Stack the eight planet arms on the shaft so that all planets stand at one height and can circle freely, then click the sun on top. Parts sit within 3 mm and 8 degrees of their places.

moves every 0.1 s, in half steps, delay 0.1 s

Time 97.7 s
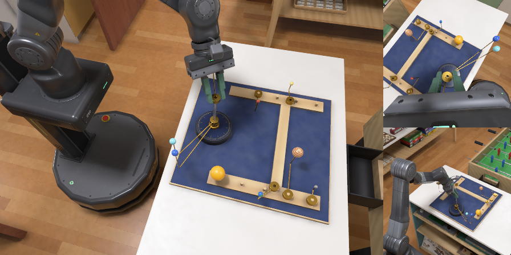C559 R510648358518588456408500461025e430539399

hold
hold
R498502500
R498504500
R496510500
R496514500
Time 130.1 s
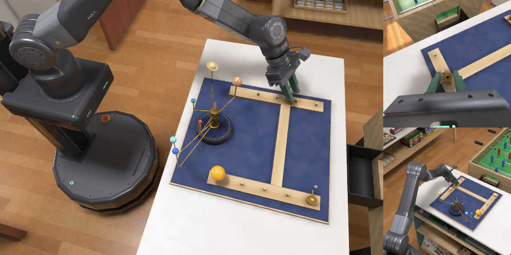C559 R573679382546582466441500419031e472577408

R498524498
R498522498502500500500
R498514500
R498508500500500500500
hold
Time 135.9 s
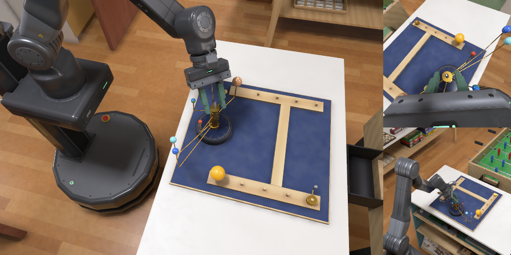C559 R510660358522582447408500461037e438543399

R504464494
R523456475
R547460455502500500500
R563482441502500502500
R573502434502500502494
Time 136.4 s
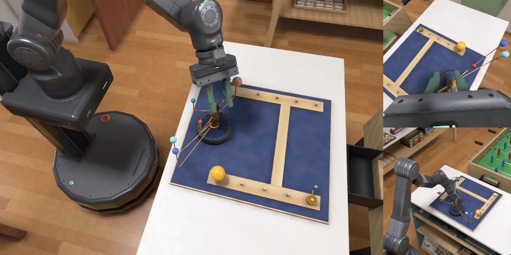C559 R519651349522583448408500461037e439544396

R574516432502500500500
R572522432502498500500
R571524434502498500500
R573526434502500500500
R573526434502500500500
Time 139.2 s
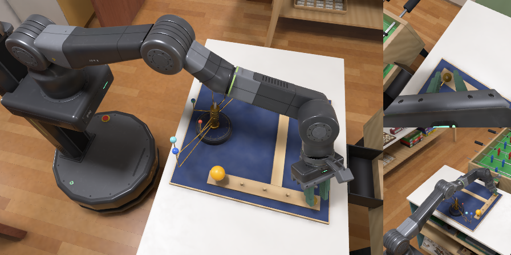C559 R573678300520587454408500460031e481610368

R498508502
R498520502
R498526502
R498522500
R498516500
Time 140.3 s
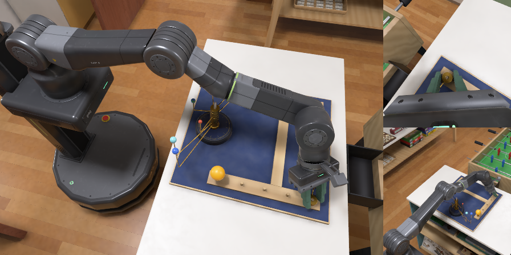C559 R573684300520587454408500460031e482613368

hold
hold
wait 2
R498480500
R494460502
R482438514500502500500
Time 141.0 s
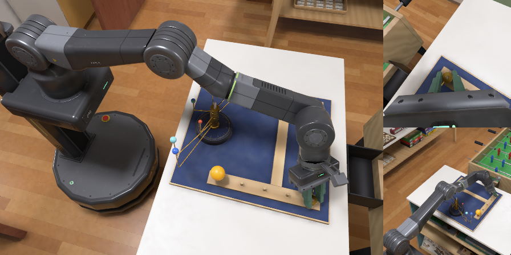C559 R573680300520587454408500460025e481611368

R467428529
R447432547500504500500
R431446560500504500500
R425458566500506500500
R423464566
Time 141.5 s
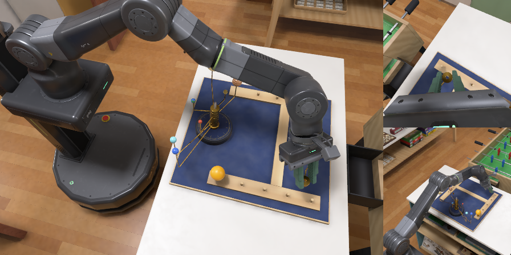C559 R559665313519586453407500463025e471579376

R424468568500506502500
R424468568502508502500
R424468568502506502500
R424468568500506500500
R424468568500506500500
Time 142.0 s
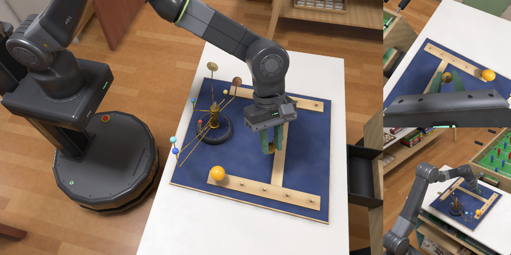C559 R538656332517586452405501468025e455558387

R424468568500506502500
R424468568500506502500
R423468566500506500500
R425470564502506500500
R431474560502506502500
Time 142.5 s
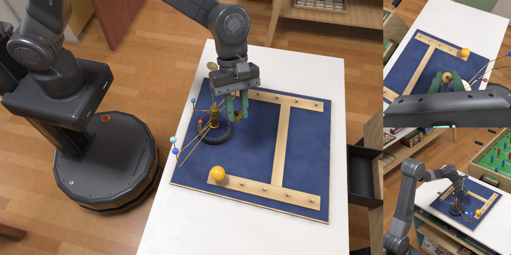C559 R519648348514586452404501472025e438543397

R449488545
R469502529
R486508512
R494508504
hold
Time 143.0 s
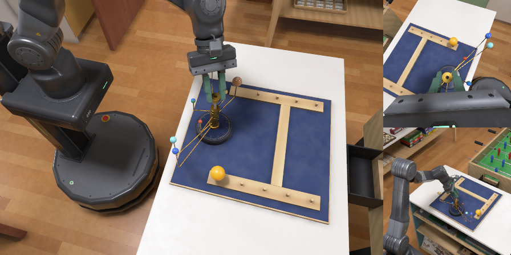C559 R509648357512587452403500475025e432540400

hold
R500498500
hold
hold
hold
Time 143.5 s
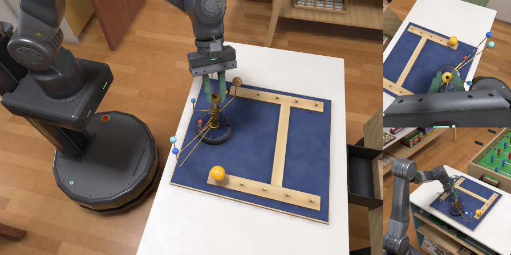C559 R510648357512587452403500474025e433540400

R498502500
R498504500
R496510500
R496516500
R498528498
R498536500
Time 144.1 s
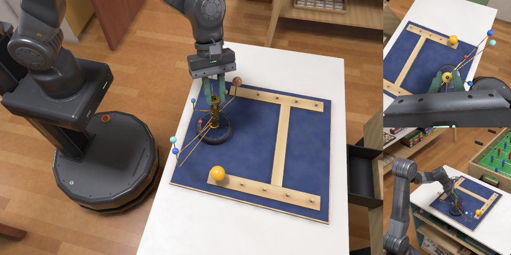C559 R510652357513587452403500474025e435541400

R498530500
R498514500500500498512
hold
R498500500500500500500
hold
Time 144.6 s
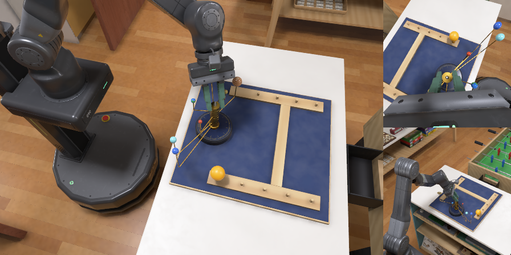C559 R510657357513587452403500475035e438543399

hold
R498498500
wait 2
R498482500
R498462496
R498444480502500500500
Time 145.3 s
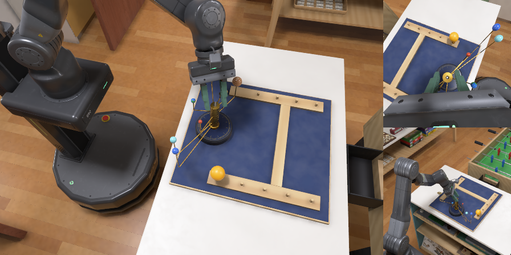C559 R510653357513587452403500475037e435542399

R499438458504498502515
R500462430
R500498412504498500500
R502526406504496502500
R502540408504496502500
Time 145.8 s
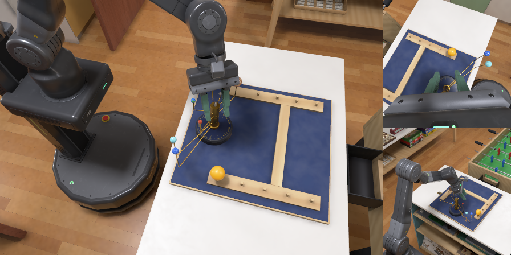C559 R510649335513589456404500472052e434541391

R500552414504498500500
R500558420504498500500
R498566434
R499570450502498500500
R499558472502498500500
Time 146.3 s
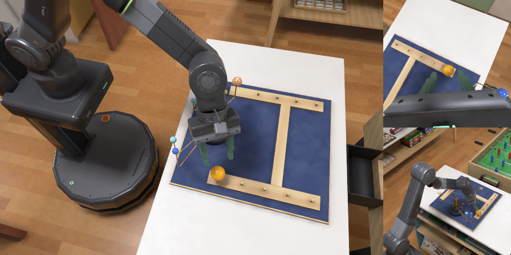C559 R510667317513591460405500470052e445551377

R498540490
R498522500
R498512502
hold
hold
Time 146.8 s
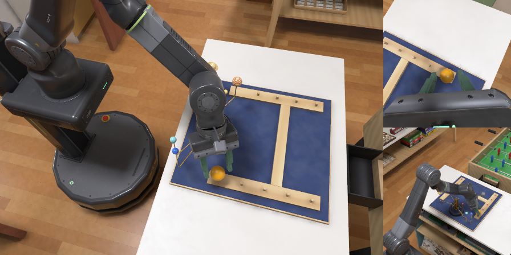C559 R510672316513591460405500470052e448554375

hold
R500510500
R500522500
R500524500
R498522502
R498516502
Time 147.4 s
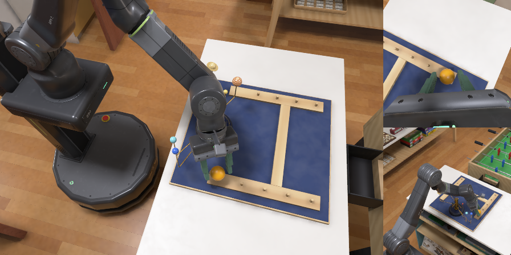C559 R511676316513591460405500470052e451557374

R500508500
R500502500
hold
R498498502500500500460
R498498502500500500460
R498498502500500500460
hold
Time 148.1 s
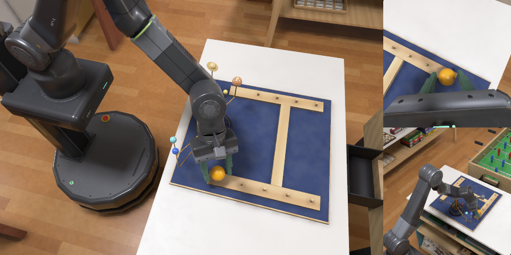C559 R511678316513591460405500470052e452558374

R498500500500500500460
R498500500500500500490
R498500500500500500490
R498500500500500500490
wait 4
R498484500
R498464502
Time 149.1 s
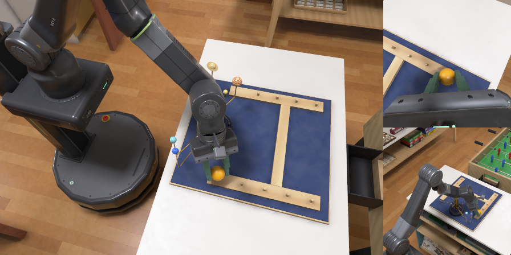C559 R511677316513591460405500470038e451557374

R498436510500498500500
R499418522
R497416542500496500500
R497424562500496500500
R496432576500496500500
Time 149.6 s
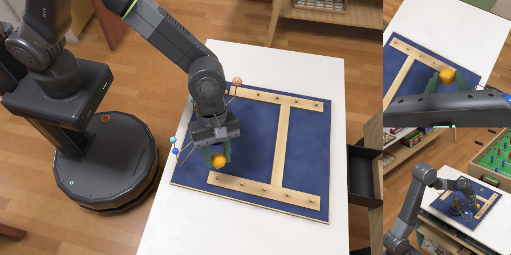C559 R510657325514591460406500467038e440546382

R496440584500494500500
R496448588500494500500
R496452588500494500500
R496456586
R494462580502496502500
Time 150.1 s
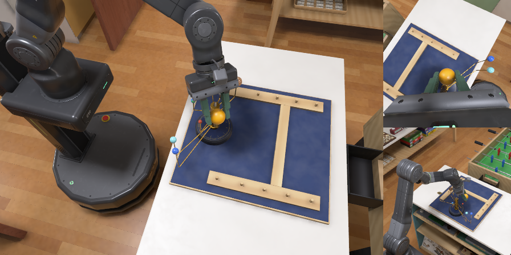C559 R510643348516590460407500463038e429538395

R495478560
R497494538
R498504518
R498506504
hold
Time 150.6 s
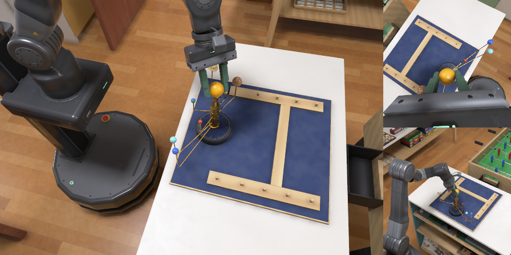C559 R510641358516591461408500462038e426537399

hold
R498500500
hold
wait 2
R498500500
R498504500500500498500
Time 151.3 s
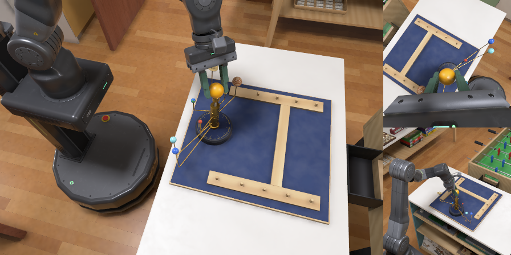C559 R510642358516591461408500461038e427537399

R498510500
R498514500
R498518500
R498520500
R498520500
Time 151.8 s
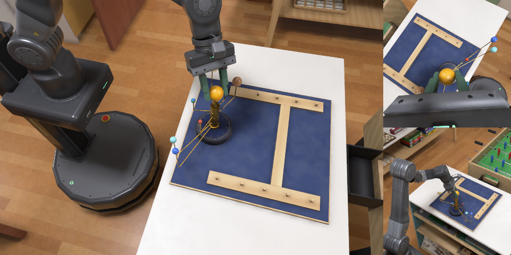C559 R510646358517591461408500461038e429538398

R498520500
R498522500
R498526500
R498526500
hold
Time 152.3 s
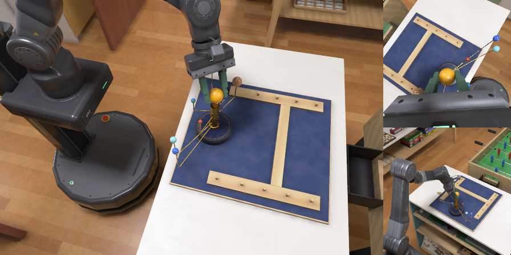C559 R510647358518590460408501461038e430538398

hold
R498516500
R498506500
R498498500
R498492500
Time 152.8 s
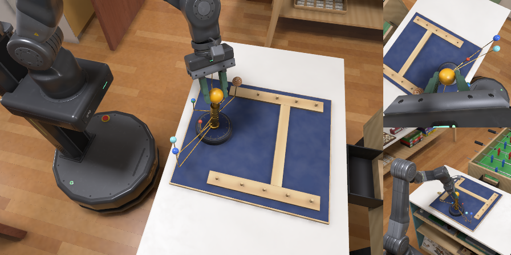C559 R510647358517591462408501461038e429538398

hold
hold
R498494500
R498496500498500502524
hold
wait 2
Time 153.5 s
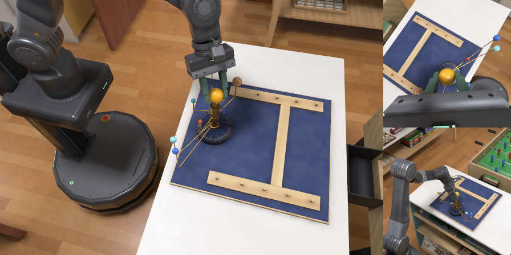C559 R510647358517591461408501461050e429538398

R496500502
hold
R496498500500500500500
R496480504
R494458508
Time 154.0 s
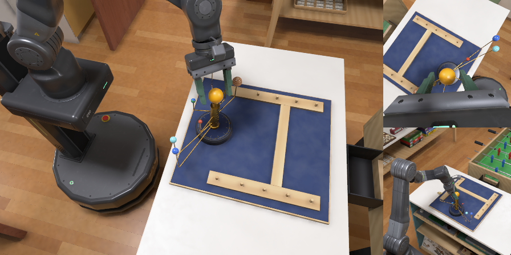C559 R509644358516591461408500461062e428538399

R490430514
R490414516
R492426514
R494448510
R496474506
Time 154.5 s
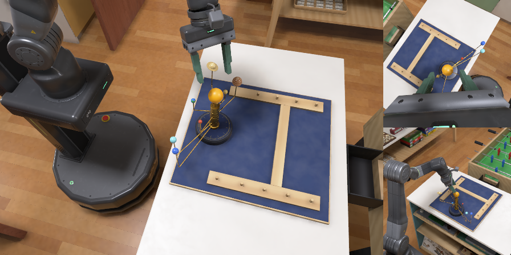C559 R508627362516591461408500461062e418533400

R498490502
hold
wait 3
R498500498
hold
hold
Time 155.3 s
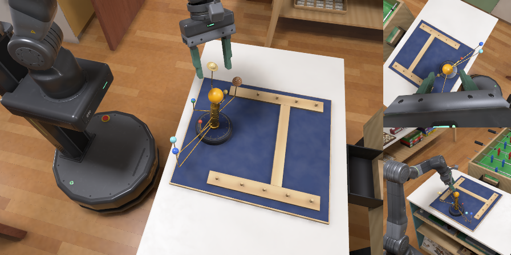C559 R508626362516591461408500461062e417533400

R498500500
hold
hold
hold
hold
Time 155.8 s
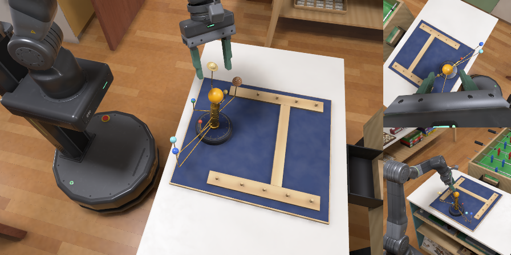C559 R508626362516591461408500461062e417533400

hold
hold
hold
hold
hold
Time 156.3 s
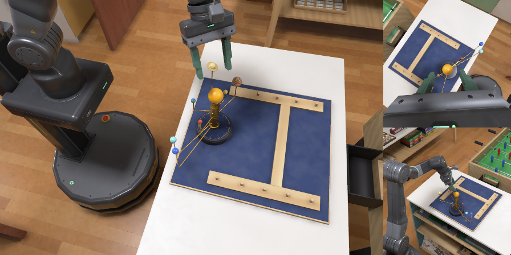C559 R508626362516591461408500461062e417533400

done
